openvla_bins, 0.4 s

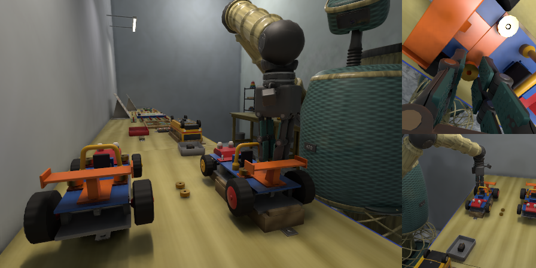R 162 44 481, 0 98 18, -67 -13 73, 20. Camera 246, 0 -98 -18

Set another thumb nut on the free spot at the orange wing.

128 134 129 128 128 128 25
